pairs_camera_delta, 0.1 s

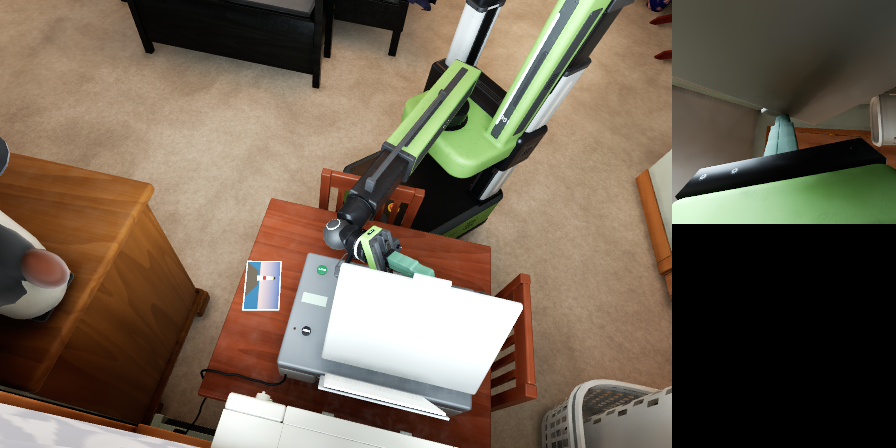R 172 97 754, 65 28 -71, 28 78 57, 0. Camera 1053, 8 -53 -85

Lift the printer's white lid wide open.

position x=-5 y=+20 z=-34 rotation rx=-3.1 ry=+3.2 rz=-2.3
